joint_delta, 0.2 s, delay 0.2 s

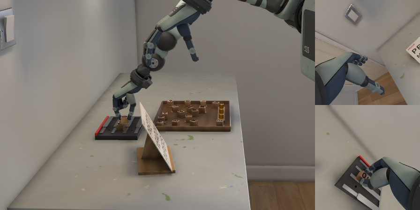R joints 119 2 2 87 12 4 12, 622 -249 64, -1 -1 -100, 96 -29 0, 7, tips 13 25 104, 13 53 105, 6 37 53, -8 35 47. L joints 157 33 38 109 51 -13 -21, 521 213 328, 0 0 -100, -100 0 0, 81, tips 13 10 103, 18 -89 104, 3 -89 105, -11 -90 102. Torso joints 725. Base. Camera 642 1304 540, -8 -96 -28, -100 9 -4

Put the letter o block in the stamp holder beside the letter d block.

R475503495442460477453493t501514496i502487496m500500500r500499501 B500500500
